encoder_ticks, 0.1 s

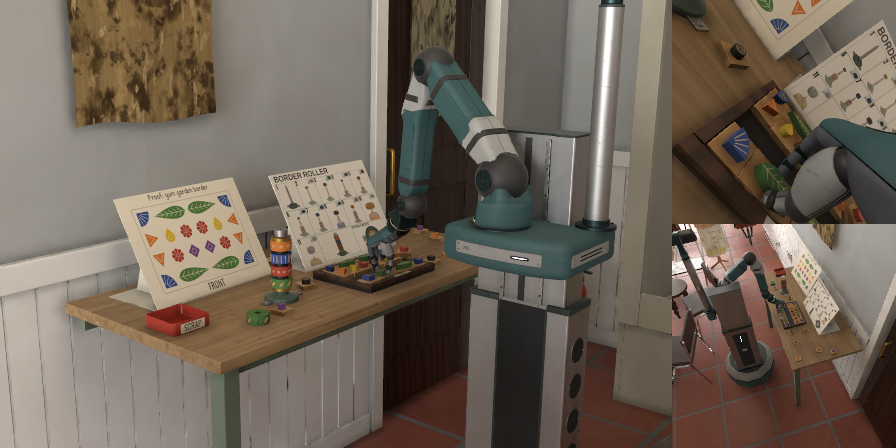R joints 107 40 134 -33 -20, -65 -426 41, -22 -1 -98, -1 -100 1, 9, tips 15 31 124, 15 64 125, 7 45 65. Torso joints 736. Base. Camera 1671 917 674, -73 -64 -23, -66 75 0
3262,2505,3568,1668,1820,9,15,31,124,15,64,125,7,45,65,736,0,0,2048

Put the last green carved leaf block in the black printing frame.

3262,2506,3569,1668,1819,0,15,37,123,16,56,124,7,45,64,736,0,0,2048
